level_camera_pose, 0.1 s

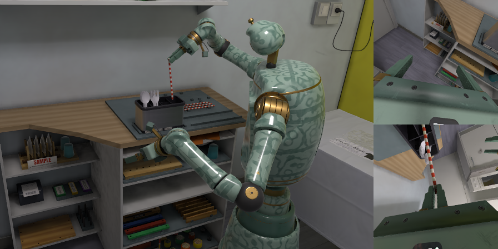R -38 437 1617, -71 64 -30, 39 0 -92, 8. L -123 689 1207, -64 57 52, 62 -1 78, 110. Base. Camera 782, 3 42 91, 100 -7 0
R491609654429564470539500408008 L469672552436557552562499578110 B500500500

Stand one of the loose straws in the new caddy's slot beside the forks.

R489609653427561469539501408009
